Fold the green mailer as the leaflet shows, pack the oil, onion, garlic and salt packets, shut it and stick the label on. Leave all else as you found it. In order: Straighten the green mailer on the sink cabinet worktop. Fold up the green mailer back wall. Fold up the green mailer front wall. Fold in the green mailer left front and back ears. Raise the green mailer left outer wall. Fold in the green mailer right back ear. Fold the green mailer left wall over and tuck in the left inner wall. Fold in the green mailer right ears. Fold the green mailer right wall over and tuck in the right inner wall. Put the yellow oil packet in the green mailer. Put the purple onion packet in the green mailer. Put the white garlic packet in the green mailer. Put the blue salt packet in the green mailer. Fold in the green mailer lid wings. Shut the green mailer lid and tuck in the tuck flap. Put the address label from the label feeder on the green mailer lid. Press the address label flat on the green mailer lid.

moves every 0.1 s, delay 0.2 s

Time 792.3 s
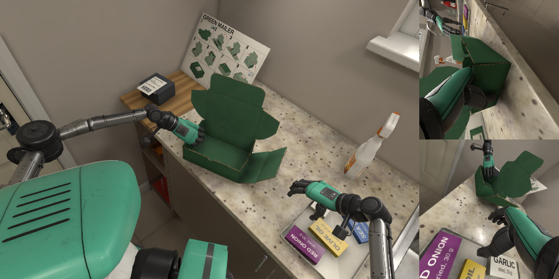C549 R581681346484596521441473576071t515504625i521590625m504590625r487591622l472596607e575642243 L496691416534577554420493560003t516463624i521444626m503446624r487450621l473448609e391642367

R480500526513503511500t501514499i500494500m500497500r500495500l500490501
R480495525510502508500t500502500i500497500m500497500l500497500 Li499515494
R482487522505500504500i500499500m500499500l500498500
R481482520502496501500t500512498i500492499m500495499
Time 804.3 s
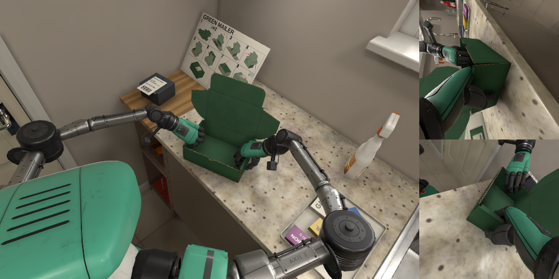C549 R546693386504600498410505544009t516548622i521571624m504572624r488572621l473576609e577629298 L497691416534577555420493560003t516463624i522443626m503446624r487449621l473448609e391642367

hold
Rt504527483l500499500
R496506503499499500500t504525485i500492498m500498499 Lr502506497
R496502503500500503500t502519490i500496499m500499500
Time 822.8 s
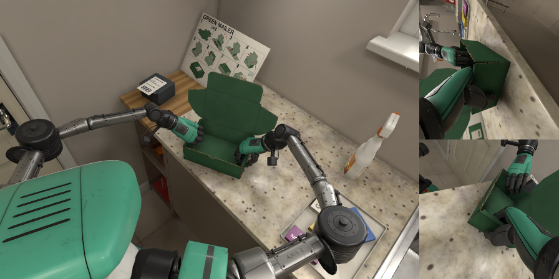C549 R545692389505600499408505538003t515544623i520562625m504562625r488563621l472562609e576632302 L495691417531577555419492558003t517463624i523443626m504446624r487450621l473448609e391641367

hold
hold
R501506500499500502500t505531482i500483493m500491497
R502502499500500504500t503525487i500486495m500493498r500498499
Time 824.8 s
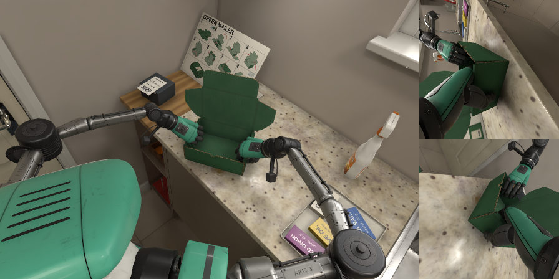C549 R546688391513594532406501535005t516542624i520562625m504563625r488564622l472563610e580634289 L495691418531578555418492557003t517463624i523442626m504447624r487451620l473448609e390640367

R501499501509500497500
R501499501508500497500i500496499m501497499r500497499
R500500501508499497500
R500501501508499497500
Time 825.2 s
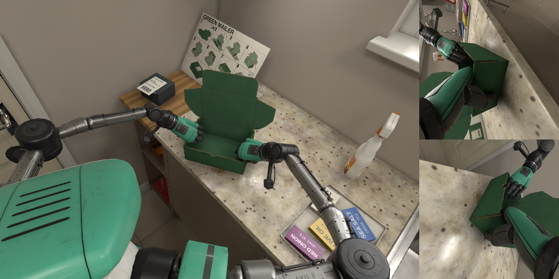C549 R546688392519587545406503534005t516542624i520562625m504563625r488564622l472564610e581635284 L495691418531578555418492557003t517463624i523442626m504447624r487451620l473448609e390640367

R501502501508500497500
R501503501508500497500
R500504501507500497500
R500506501505500498500
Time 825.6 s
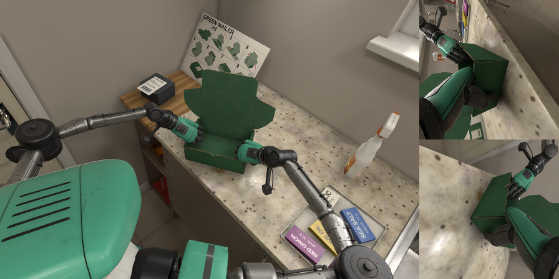C549 R547688392523581554406504534005t517542624i521562625m505563625r488563622l473563610e581636281 L495690418531577555418492557003t518463624i523442626m504447624r487452620l473448609e390640367

R500507501503500499500
R500507500
R500507501
R500509501
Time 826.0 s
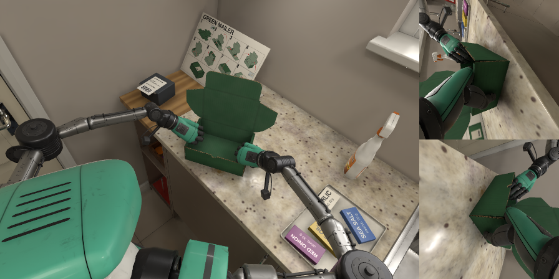C549 R547690393524578558406504533005t517542623i521563625m505563625r488563621l473562609e581637280 L495690417531578555418492557003t517463624i523442626m504447624r487451620l473448609e391640367

R500511500
R500513500t498510496i500495498r500499500l499499500
R500515500
R500516500t502510496l500499500
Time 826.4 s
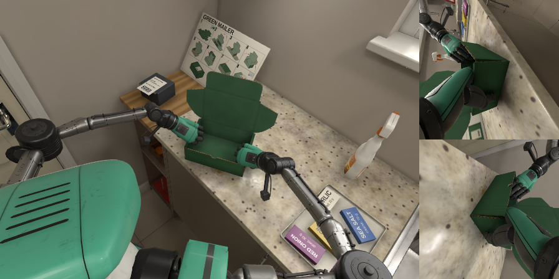C549 R547691393524577559406503534005t515542623i520562625m505563625r488562621l473562609e581637280 L495691417530578555418492557003t517463624i523442626m504446624r487451620l473448609e391640367

hold
R501515500
hold
hold
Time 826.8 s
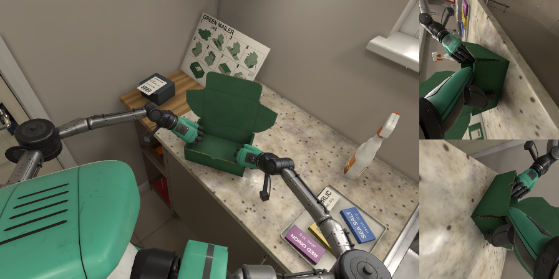C549 R546692393523578558406503534005t514541623i520562624m505562625r488562622l472561609e581637280 L495691417530578555418492557003t517463624i523442626m504446624r487451620l473448609e391640367

hold
R502511502501498498500t501506499i500498500m500499500 L500501500500498499500t498485495i498509497m500503499r500501500
R502508504501497498500t500499500i500499500m500499500r500499500 L499501499500494498500t500499500i500501500m500501500r500501500
R503505505i500501500m500501500r500501500l500501500 L499501498501492498500t500501500i500499500m500499500r500499500l500499500
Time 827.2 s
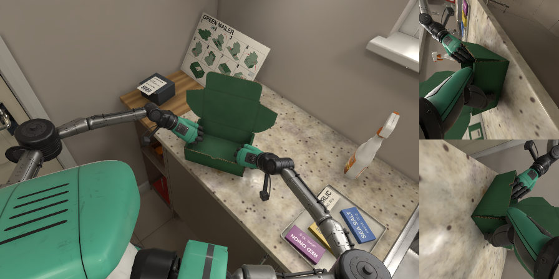C549 R546692393523578558406503533006t514541624i520562625m505562625r488562621l472561609e581637281 L495691417529578555417492555003t517463624i523442626m504446624r487450621l473448609e391640367

R504502507502498498500t500499500i500502500m500502500r500503500l500503500 L500500498501492498500t500501500i501498500m500499500r500499499l500498500
R504499507502497499500t500499500i500503500m500503500r500504500l500504500 L500500499500491498500t500501499i500498499m500498499r500498499l500497500
R502497505502497499500t500497500i500503500m500503500r500503500l500504500 L499499498500491498500t500502499i500497499m500497499r500498500l500496500
R502494504501498499500t500486500i500509500m500509500r500508500l500509500 L499495497501493498500t499508500i499492500m500490500r500489501l500492500
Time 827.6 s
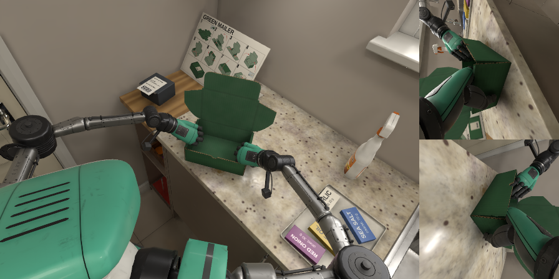C549 R547691395522578559405504530010t514539624i521564625m505564625r488565622l473564609e581637282 L494691416524577559410494544008t517465624i523440626m504444624r487448621l473446609e388636366

R501491503501498500500t501481500i500513500m500513500r500511500l500511500 L499491496501495499500t498513501i499488500m500485501r499479500l499485500e498485499
R500490501501498500500m500509500r500508500l500511500e500495501 L500488496t498512501i499490500m500487502r501485500l500483500e499486499
R500490500t501491500i500504500m500503500 L500487497499499500500t499507500r501489500l500488500
R499487499i500499500 L499479496496500501500i499498500r501497500l500493500
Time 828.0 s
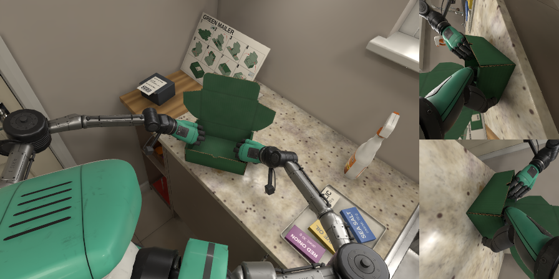C549 R548689397520577560404504527035t515525624i521575625m504575625r488574622l473574610e581637283 L494688415521576561407495537028t516475624i522430626m503432625r486432621l472434610e387631366

R498487497499500500500 L498472494492500502500
R498478495495500502500 L496465494488499503500
R498469493491500503500 L494464493484497504500
R499465492487501505500 L492471490483495501500e501488498
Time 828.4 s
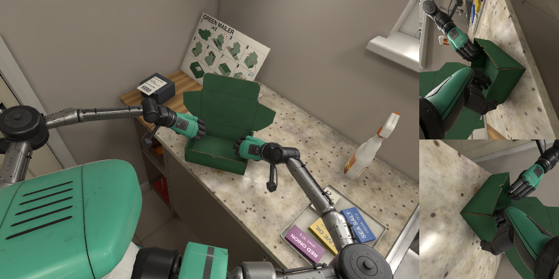C549 R547681395519579559404504526041t515519624i521576625m504576625r488575622l473578610e581634282 L493676413518583553407497537036t515479624i521427626m503428626r487427621l473424610e387627365

R501467492484503506500 L490480488483492498500
R505473492484506507500 L488486489485490496500
R508482492486508508500 L487491489486488495500
R511488492487510508500 L487493489487487494500
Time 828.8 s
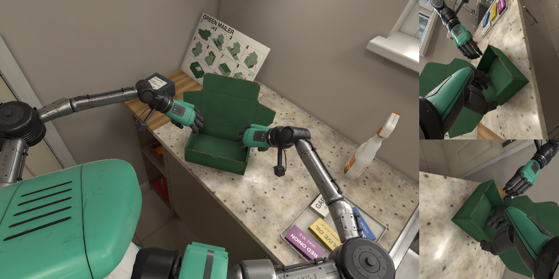C549 R548668391514591540405501530041t515519624i521575625m504576625r488575622l473578610e580630286 L488666407514594532404506526036t515479624i521427626m503428626r487427621l473424610e384623364

R513491492488511508500 L487494488487487494500
R514494492488511508500 L487494487488487494500
R515495492488511507500 L488495487489487494500e479493490
R515496492489512507500 L488496487490486494500
